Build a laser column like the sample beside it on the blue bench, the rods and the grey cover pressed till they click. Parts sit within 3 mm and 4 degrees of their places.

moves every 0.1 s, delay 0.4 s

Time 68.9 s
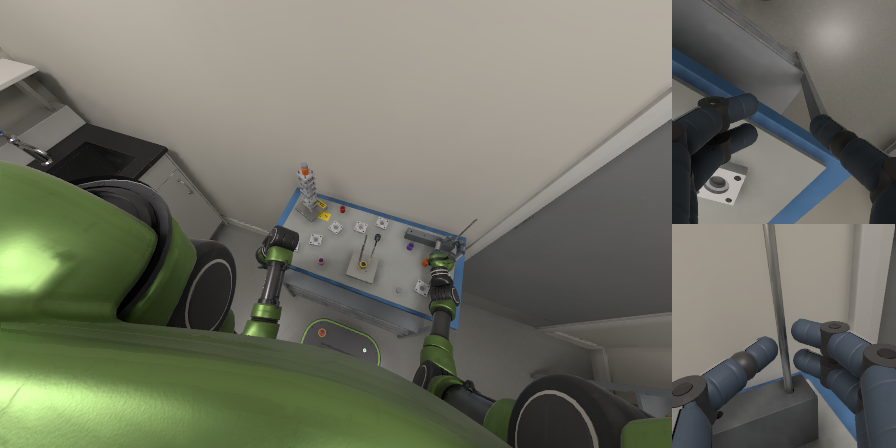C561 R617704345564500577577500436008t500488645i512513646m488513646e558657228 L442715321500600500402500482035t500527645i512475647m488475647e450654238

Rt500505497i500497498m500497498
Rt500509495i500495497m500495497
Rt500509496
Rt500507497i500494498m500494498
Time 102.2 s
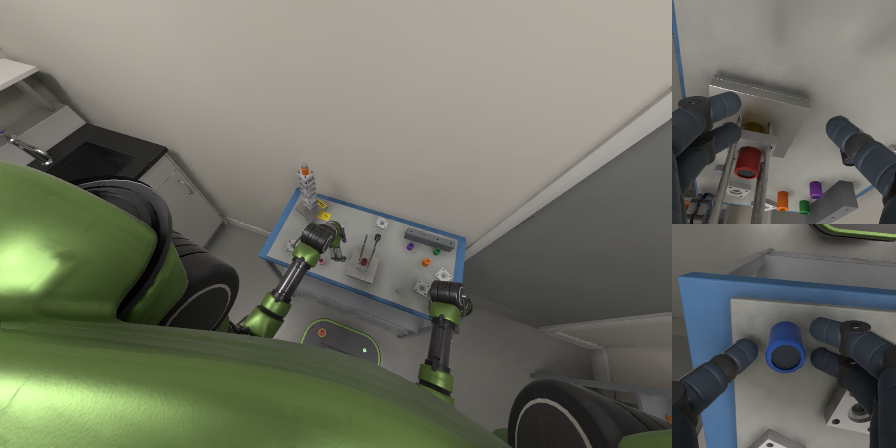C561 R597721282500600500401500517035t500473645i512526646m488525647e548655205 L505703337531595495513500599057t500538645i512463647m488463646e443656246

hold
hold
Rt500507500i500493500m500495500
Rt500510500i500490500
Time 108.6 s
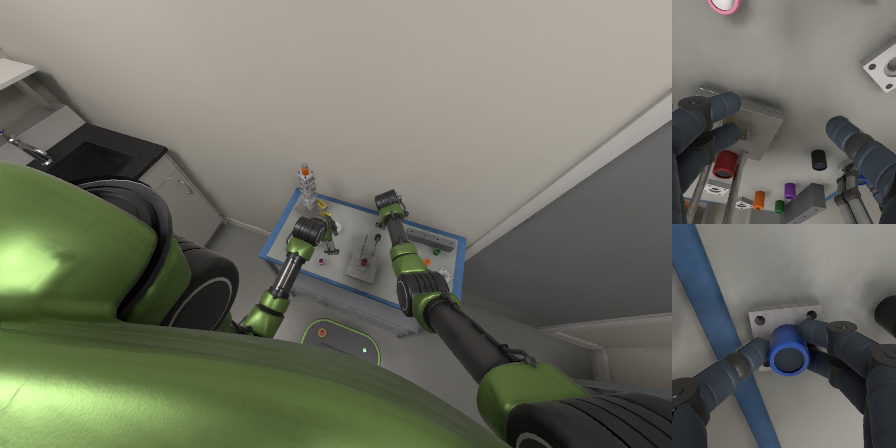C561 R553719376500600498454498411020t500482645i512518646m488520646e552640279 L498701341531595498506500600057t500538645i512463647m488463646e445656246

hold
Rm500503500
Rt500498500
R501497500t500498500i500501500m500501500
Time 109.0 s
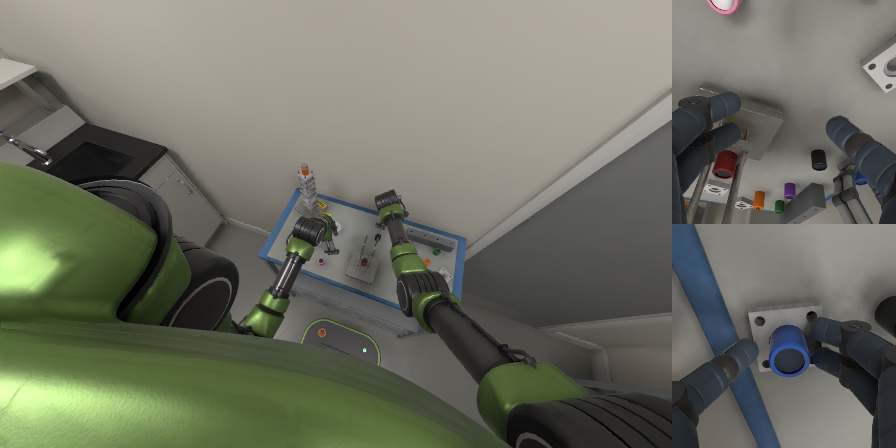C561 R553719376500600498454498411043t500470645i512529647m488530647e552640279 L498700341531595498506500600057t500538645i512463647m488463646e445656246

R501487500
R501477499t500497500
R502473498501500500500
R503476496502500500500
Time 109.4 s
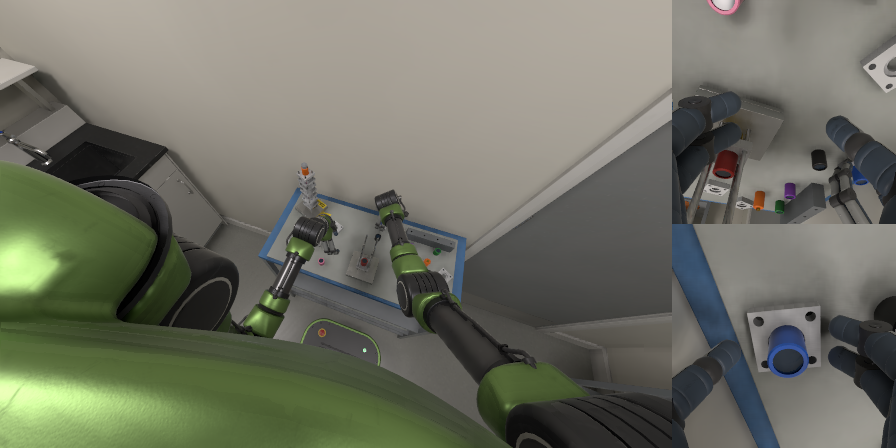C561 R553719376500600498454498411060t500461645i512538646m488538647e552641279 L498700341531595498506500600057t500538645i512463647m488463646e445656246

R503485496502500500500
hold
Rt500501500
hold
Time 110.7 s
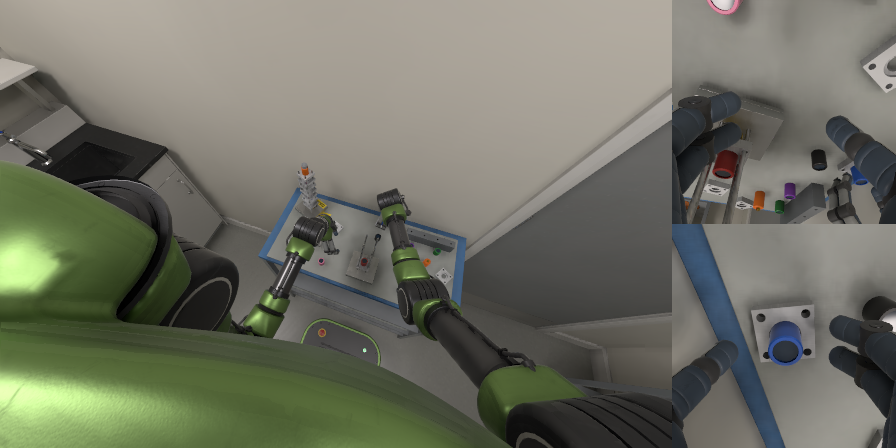C561 R553715375500600500453500411062t500459645i512539646m488539647e552643275 L498700341531595498506500600057t500538645i512463647m488463646e445656246

hold
R500504499
hold
hold
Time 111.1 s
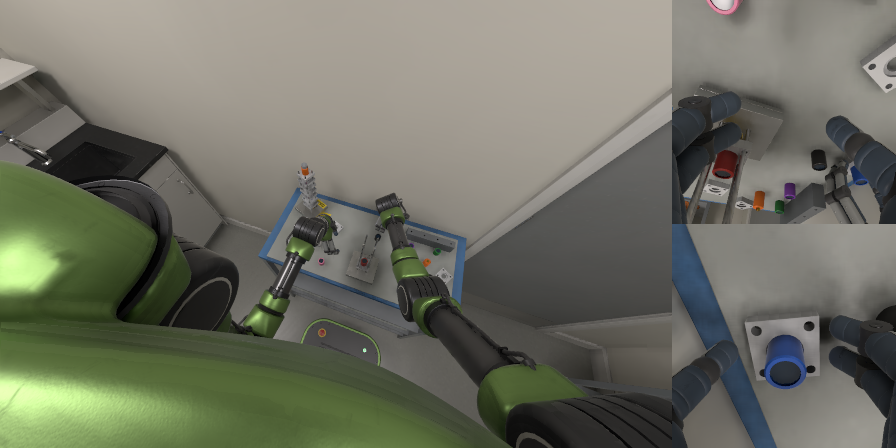C561 R553721375500600500453500411062t500459645i512539646m488539647e552642276 L498701341531595498506500600057t500538645i512463647m488463646e445656246

hold
Rt500505500i500495500m500495500
hold
Rt500505500i500495500
Rt500501500i500495500m500495500
Rt500499500i500495500m500495500
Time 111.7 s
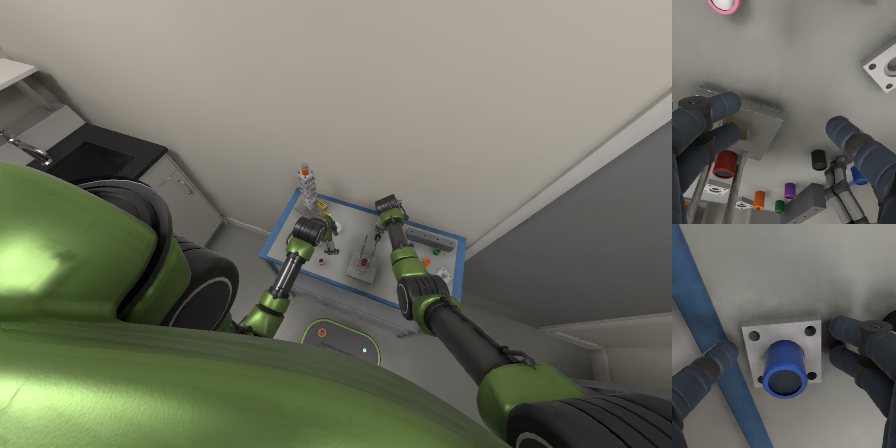C561 R553723375500600500454500411062t500459645i512539646m488539646e552642277 L498701341531595498506500600057t500538645i512463647m488463646e445656246

Rt500499500i500495500m500495500
Ri500495500m500495500
Ri500495500m500495500
Ri500495500m500495500
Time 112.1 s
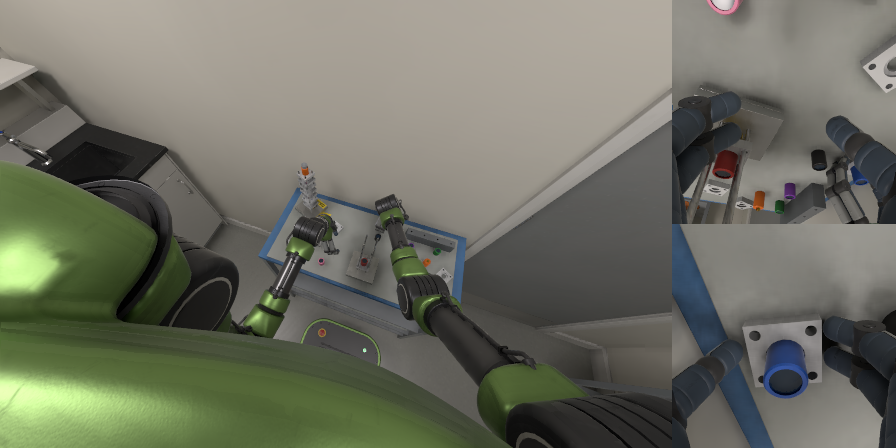C561 R553723375500600500453500411054t500463646i512534646m488534647e552642277 L498701341531595498506500600057t500538645i512463647m488463646e445656246

Ri500495500m500495500
Ri500495500m500495500
Ri500499500m500495500
Rt500504500i500499500m500499500
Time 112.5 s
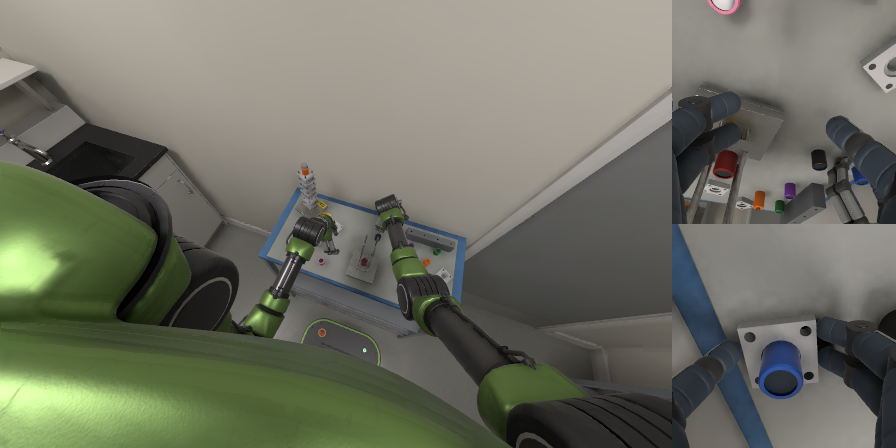C561 R553723375500600500454500411050t500462646i512529647m488530647e552642277 L498700342531595498506500600057t500538645i512463647m488463646e445656246

Rt500508499i500497499m500497499
Rt500511498i500494498m500495498
Rm500494498
R501495497i500492498m500492498
R501485495
R500471489501498500500
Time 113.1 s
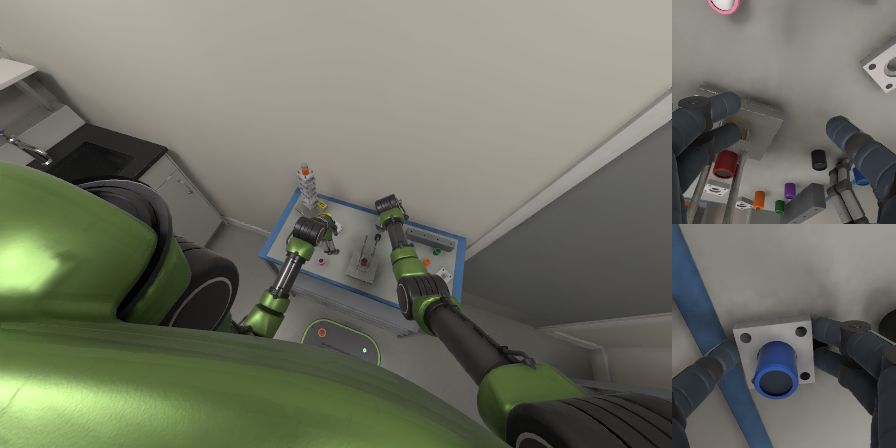C561 R553723375500600500454500411048t500462646i512526647m488527647e552642277 L498701342531595498506500600057t500538645i512463647m488463646e445656246

R499458481501497500500
R496448473
R493440469500497500500
R490436468500497500500
R487434469499496500500
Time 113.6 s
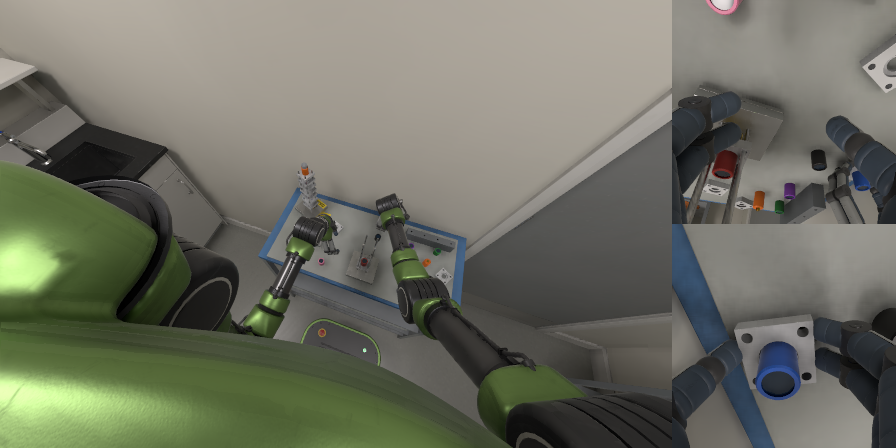C561 R554719374500600500454500411046t500464645i512526646m488527646e552643274 L498701341531595498506500600057t500538645i512463647m488463646e445656246

R484434471499496500500
R481433473499496500500
R478434473499497500500
R476434473499497500500
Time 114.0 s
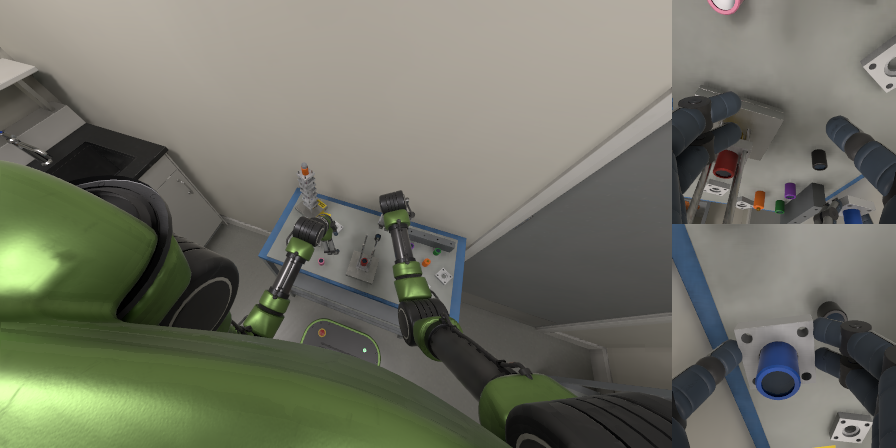C561 R552701366500600501457501410046t500464645i512526646m488527646e553649263 L498700341531595498506500600057t500538645i512463647m488463646e445656246

R475436471499497500500
R474438467499496500500
R474444461499496500500
R474453453500496500500
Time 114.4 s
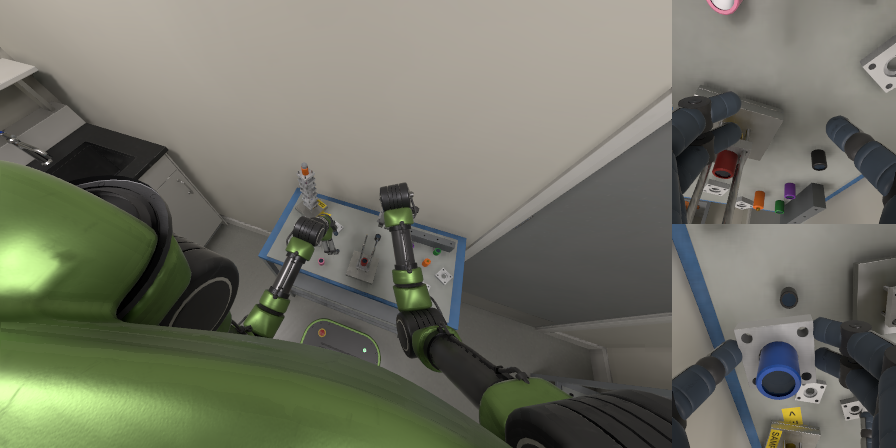C561 R546680356500600501461501408046t500464645i512526646m488527646e551651258 L498701342531595498506500600057t500538645i512463647m488463646e445656246

R475464449
R477477449
R480487454
R482495462
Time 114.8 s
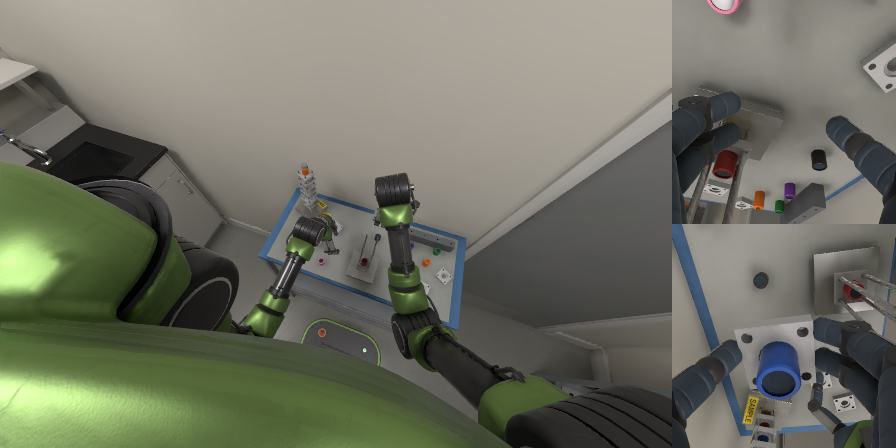C561 R538660346500600500464501407046t500464645i512526646m488527646e549651259 L498701341531595498506500600057t500538645i512463647m488463646e445656246

R487499473
R492500485
hold
hold
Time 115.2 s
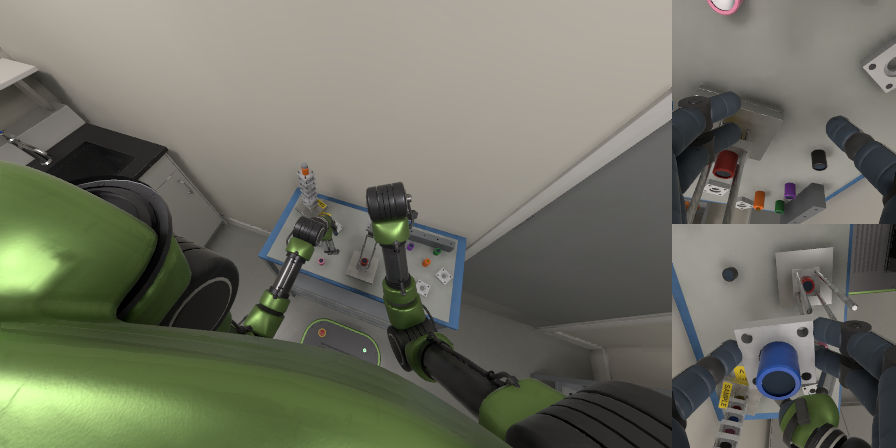C561 R531651331500600501467501406046t500464645i512526646m488527646e547653253 L498700342531595498506500600057t500538645i512463647m488463646e445656246

R500499498499500500500
hold
hold
R501504497
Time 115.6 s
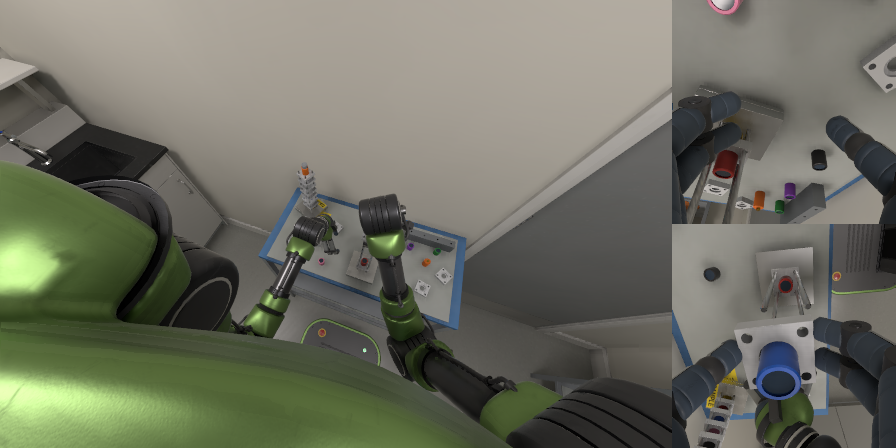C561 R528651324500600501467501406046t500464645i512526646m488527646e546654249 L498701342531595498506500600057t500538645i512463647m488463646e446656246

R502509495500501500500
R502513493
R502513493500502501500
R501513495
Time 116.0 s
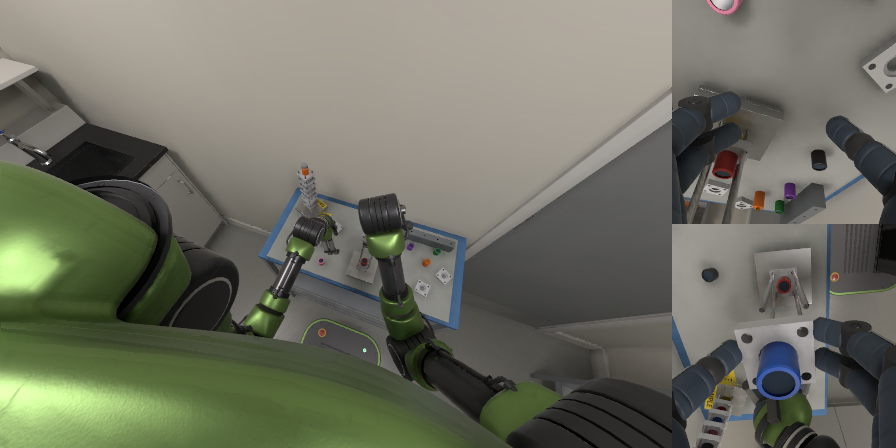C561 R528651324500600500467500406046t500464645i512526646m488527646e546654249 L498701342531595498506500600057t500538645i512463647m488463646e445656246

R501511497501502500500
R500510498
R500509499
R500505499500501500500
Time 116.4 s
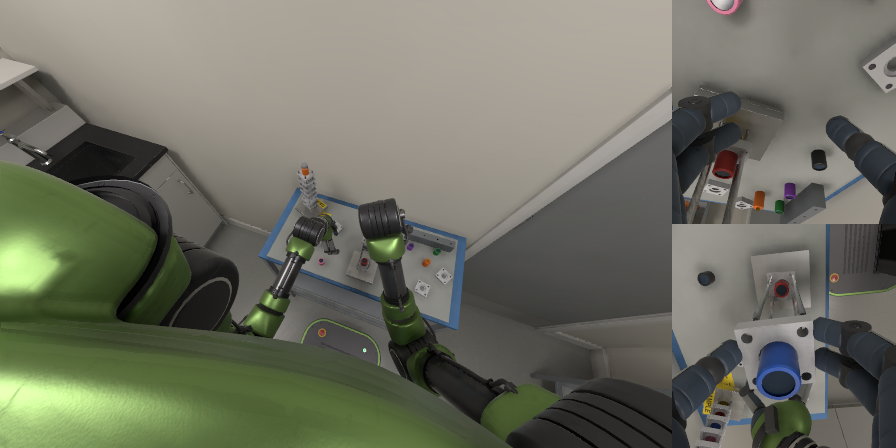C561 R528654322500600499466500406046t500464645i512526646m488527646e548655246 L498701342531595498506500600057t500538645i512463647m488463646e445656246

hold
hold
hold
R500506499
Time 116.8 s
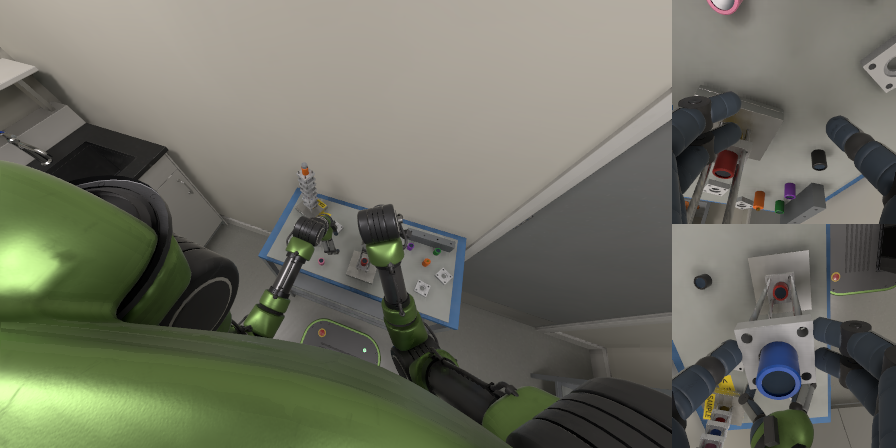C561 R528658322500600500464500407046t500464645i512526646m488527646e549655243 L498701342531595498506500600057t500538645i512463647m488463646e445656246

R500513499
R500521498
R500524498
R500526498501500501500
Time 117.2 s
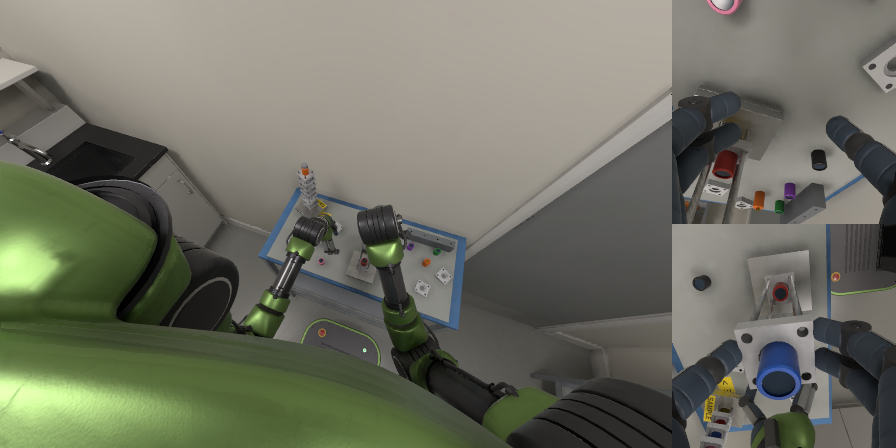C561 R528659322500600500463500407046t500464645i512526646m488527646e549655243 L498701342531595498506500600057t500538645i512463647m488463646e445656246

R501524499502500503500
R502520498503500507500
R502514498505500512500
R503509497508500518500
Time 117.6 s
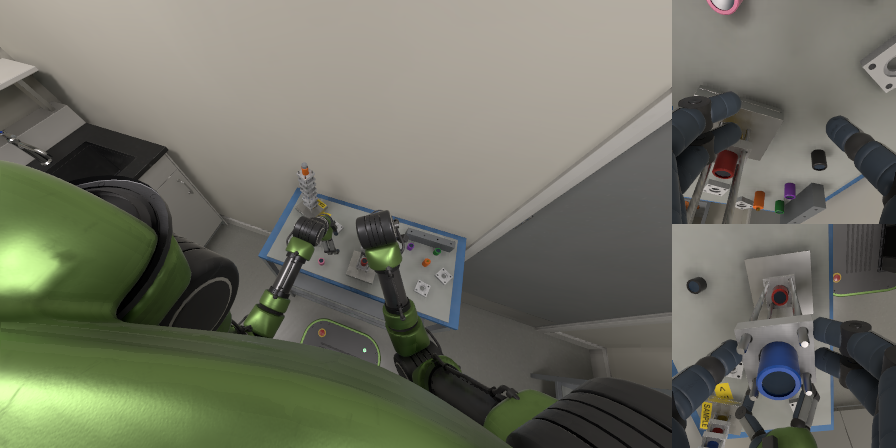C561 R528665322500600500463500407046t500464645i512526646m488527646e550656240 L498701342531595498506500600057t500538645i512463647m488463646e445656246

R504505497510500523500
R504503497511500526500
R504502497510500526500
R502501498508500519500
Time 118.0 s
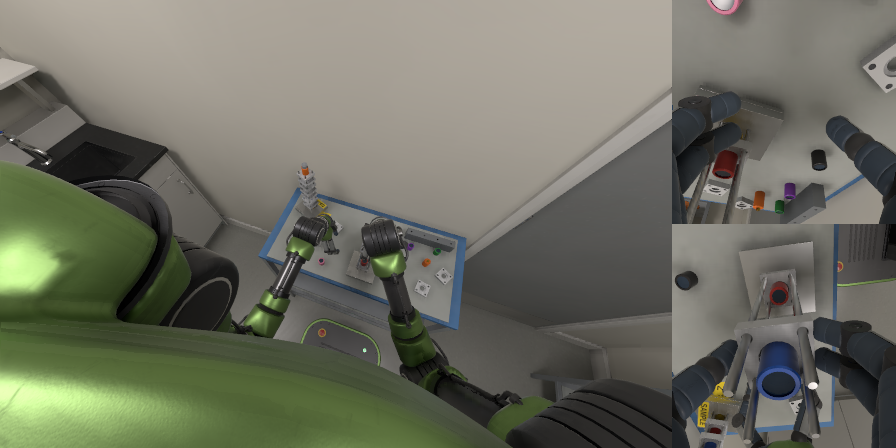C561 R528672322492600503463500407046t500464645i512526646m488527646e553657234 L498701342531595498506500600057t500538645i512463647m488463646e446656246

R501500498504500510500
R499500499499500497500
R498499500496500489500
R498500500495500488500
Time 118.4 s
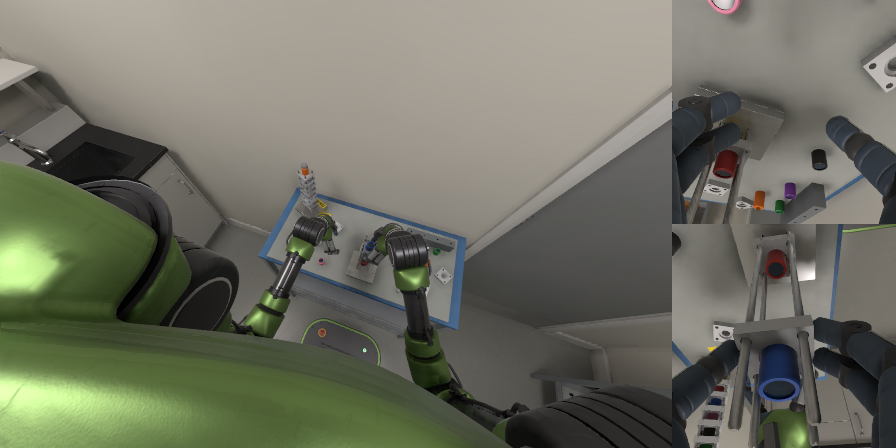C561 R529673322465593514464500407046t500463645i512526646m488526646e557657223 L498700342531595498506500600057t500538645i512463647m488463646e445656247

R498502499497500492500
R499507499
R500513498
R500520498
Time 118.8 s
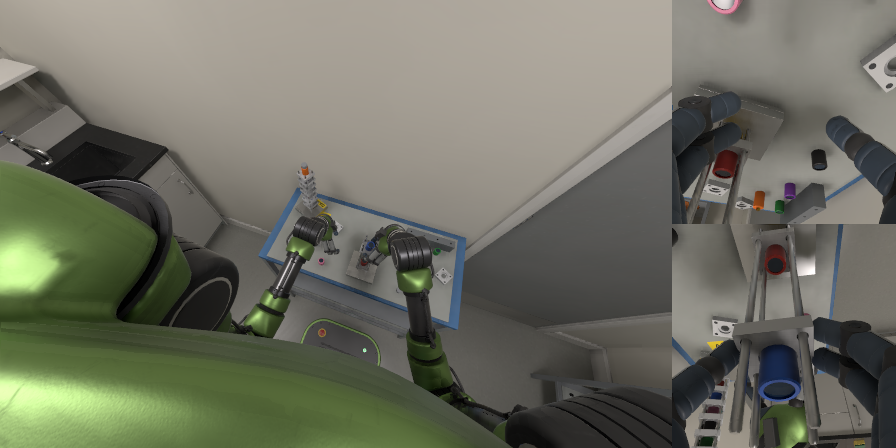C561 R529673322466593513464500407046t500463645i512526646m488526646e557657221 L498701342531595498506500600057t500538645i512463647m488463646e445656247

R500526499
R500533499
R500539500
R500544499
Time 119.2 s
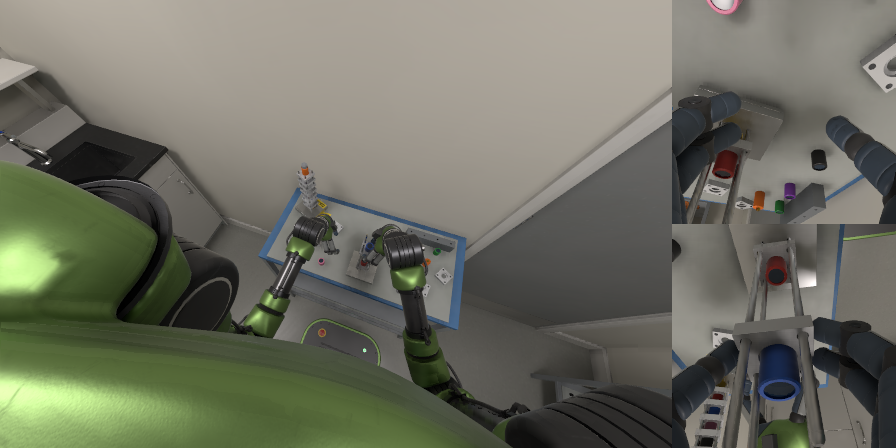C561 R529676322471595511464500407046t500463645i512526646m488526646e557657223 L498701342531595498506500600057t500538645i512463647m488463646e445656246

R500544499
R500540498
R500533498
R500525498
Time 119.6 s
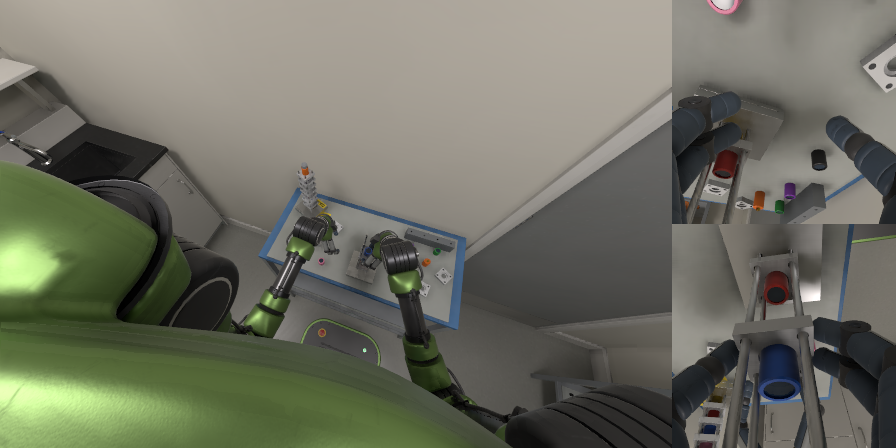C561 R529687322471595511464500407046t500463645i512526646m488526646e558657219 L498701342531595498506500600057t500538645i512463647m488463646e445656246

R500518499
R500510499
hold
R500501499
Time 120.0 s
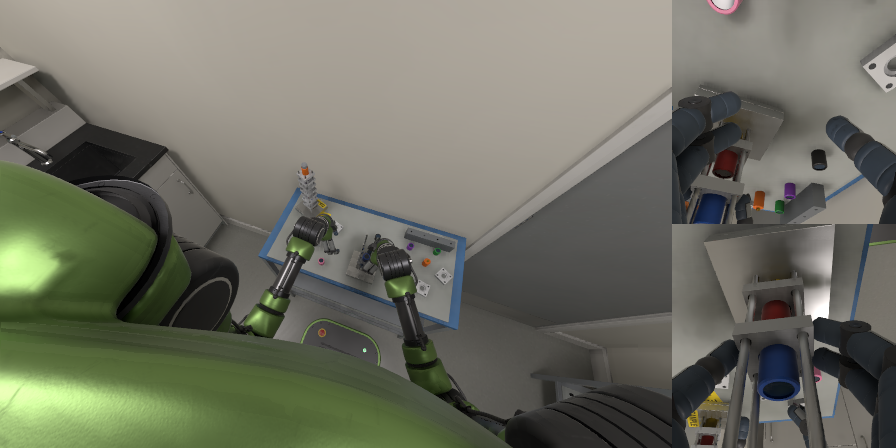C561 R529700322471595511464500407046t500463645i512526646m488526646e559657216 L498701342531595498506500600057t500538645i512463647m488463646e445656247

hold
hold
Rt500507499i500495499m500495499 Lt500496500i500504500m500504500
Rt500502500i500498500m500498500 Lt500489500i500511500m500511500
Rt500499500i500501500m500501500 Lt500490499i500508499m500508499
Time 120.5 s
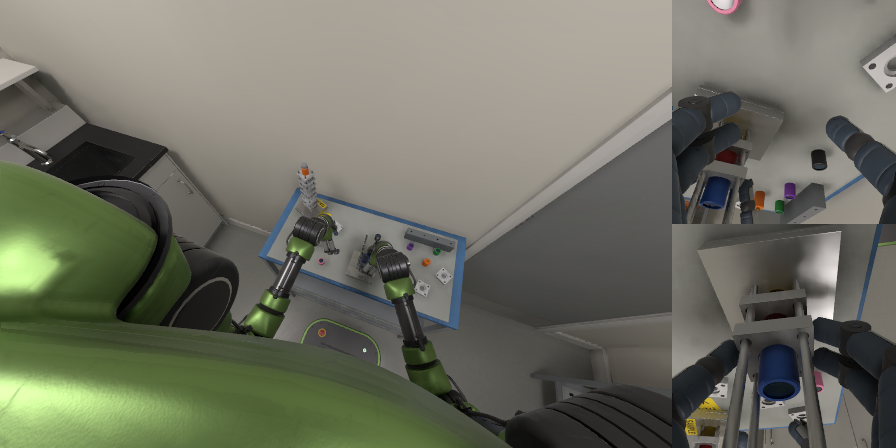C561 R529703322471595511464500407046t500463645i512526646m488526646e559657216 L498701342531595498506500600057t500538645i512463647m488463646e445656247

Rt500498500i500502500m500502500 Lt500498500i500502500m500502500
Rt500497500i500503500m500503500 Lt500498500i500502500m500502500
Rt500496500i500504500m500504500 Lt500482495i500514497m500514497
Rt500497500i500505500m500505500 Lt500498500i500503500m500503500
Rt500501500i500508500m500507500 Lt500492498i500508499m500507499
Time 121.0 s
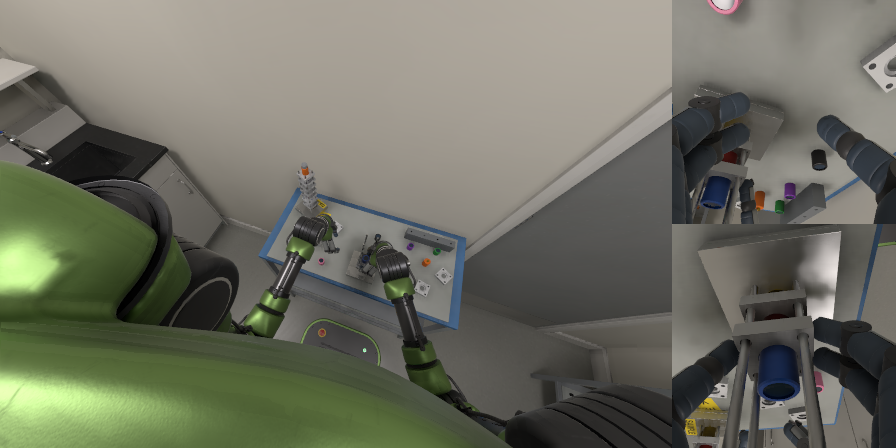C561 R529703322471595511464500407047t500463645i512526646m488527646e559657216 L498701342531595498506500600045t500532645i512469647m488469647e445656247

R501498498t500503500 L500500499500499501500t500507503i500496502m500496502
R511493494m500504500 L498501497501497504500i500497501
R521488491500501499500 L494503494501494508500
R529486489499507498500 L486509486500491513500
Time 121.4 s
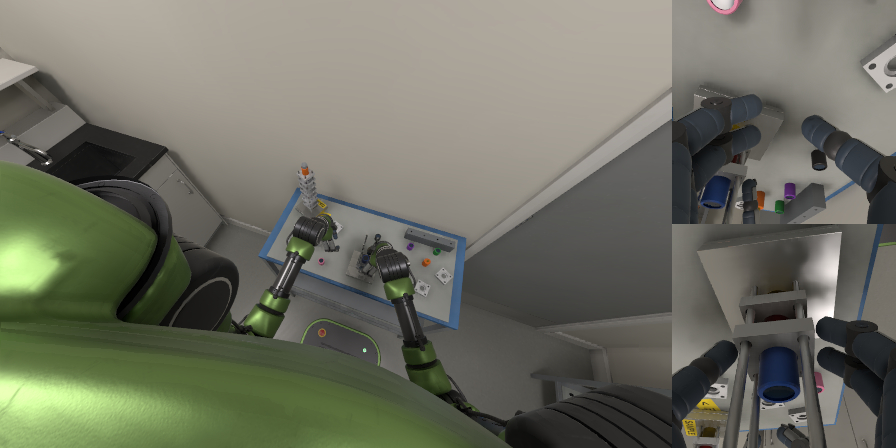C561 R529704322471595511464500407055t500459645i512530646m488531646e559657216 L498701342531595498506500600024t500520643i512478645m488478645e445656247

R531487491499514497500 L479515479500488516500t500501500
R537492497497523496500 L473518474499487517500
R545498504496530494500 L471519474499488516500
R555505513495536494500 L474517478499490514500
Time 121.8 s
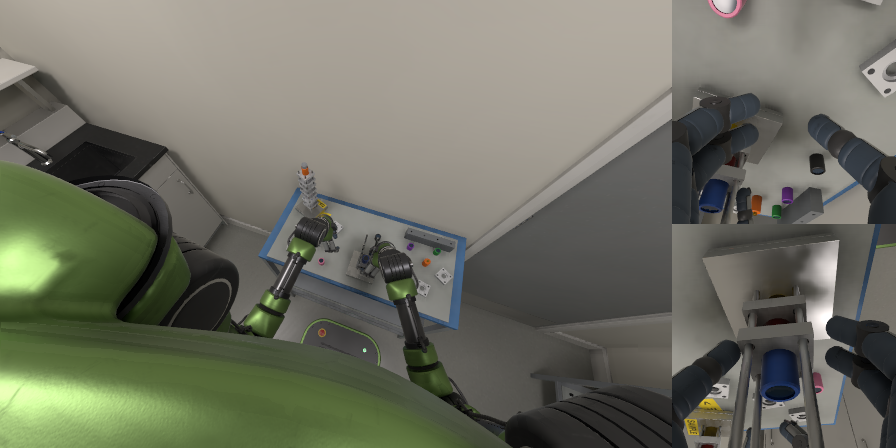C561 R532702321471595511463500407058t500461645i512536646m488536646e559657214 L498701341528596499503500600033t500526646i512475647m488475647e445656246

R563509520494539493500 L479514482499492511500
R570512525494541494500 L487509489499495508500
R574512528493541494500
R576511528492542495500 L497502497500499502500
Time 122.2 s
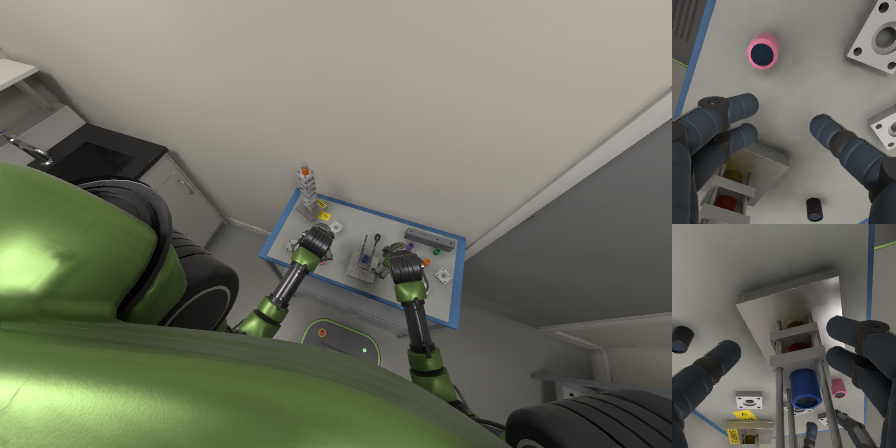C561 R543699320477596514445499417058t500461645i512537646m488536646e558657213 L490706335511599501490500599035t500527646i512475647m488475647e440655243

R576510527491541496500
R574508524491540497500
R570508521492538497500 L500499499
R562508517492534498500
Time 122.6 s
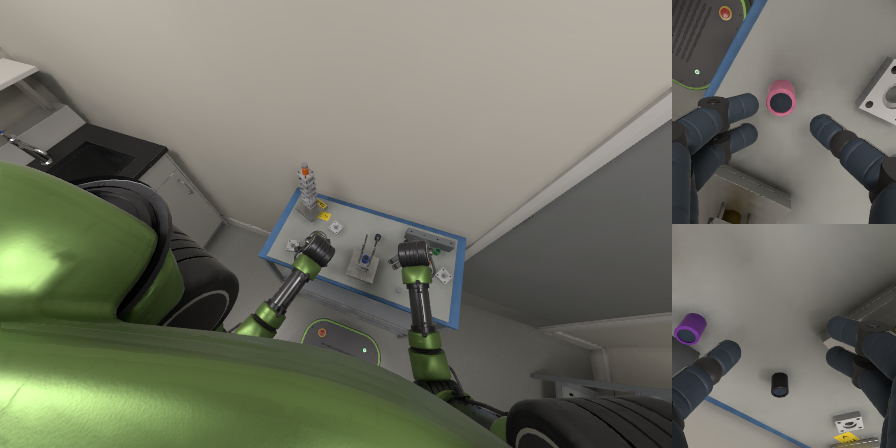C561 R565703327490598515414499448058t500461645i512537646m488536646e557657224 L484710330500600500483500598035t500527646i512475647m488475647e438654242

R553509514493530499500
R542509510495524500500
R532509506496518500500
R520506503498511500500
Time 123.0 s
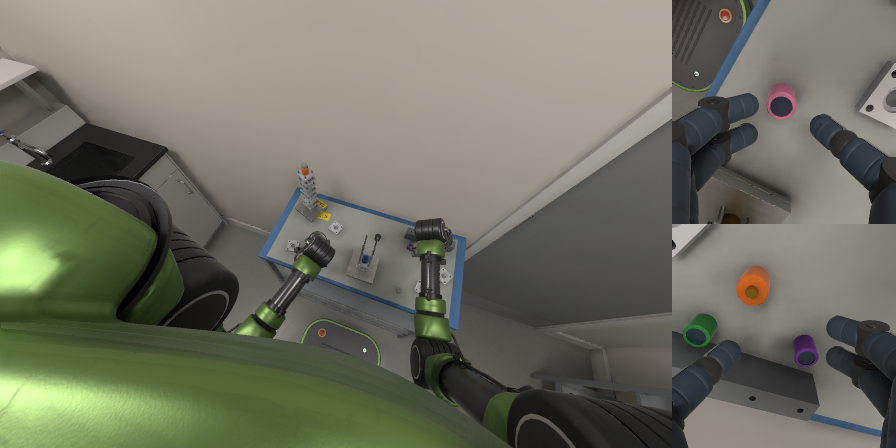C561 R589706335498600508400499491058t500461645i512537646m488536646e559655244 L484710330500600500482500598035t500527646i512475647m488475647e438654241

hold
hold
hold
hold
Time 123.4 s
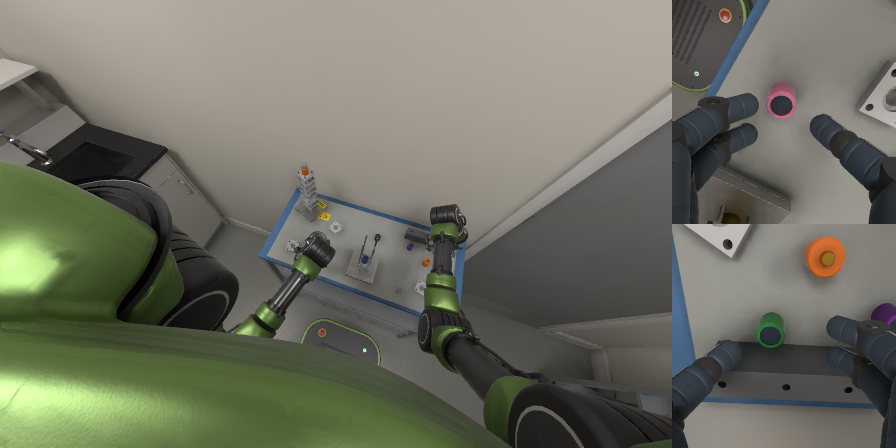C561 R604710339499600501402499521058t500461645i512537646m488536646e565651259 L484710329500600500482500598035t500527646i512475647m488475647e437654241

hold
hold
R499500500
hold
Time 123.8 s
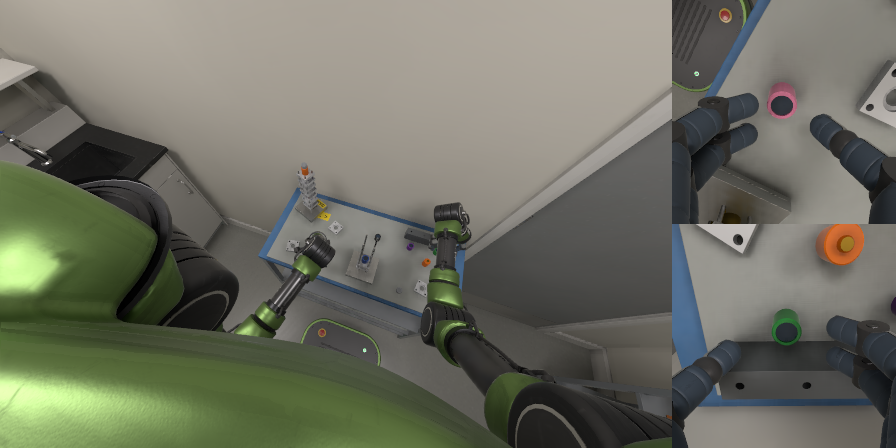C561 R607710340500600500403500525058t500461645i512537646m488536646e566650261 L484710329500600500482500598035t500527646i512475647m488475647e437654241

hold
R499499499
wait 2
L500508499
L500517499
L500522499
L500523499
L501520499
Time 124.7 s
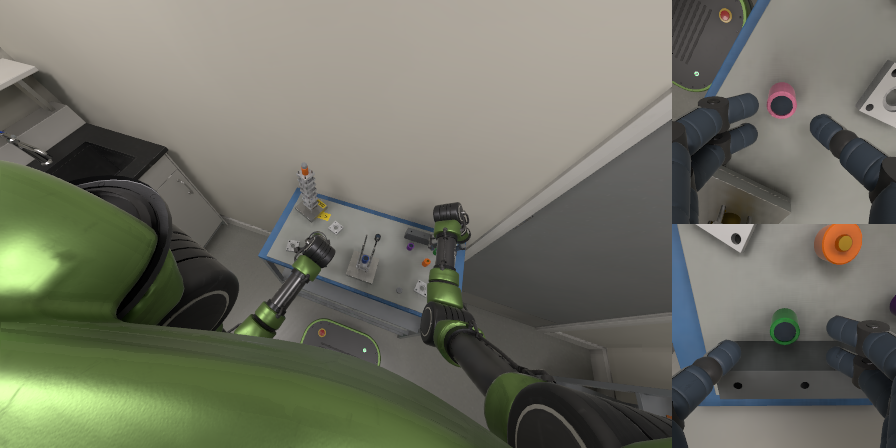C561 R606711340500600500403500525058t500461645i512537646m488536646e566650261 L484710329500600500482500598035t500527646i512475647m488475647e437654241

L501517499
L500511498
hold
hold
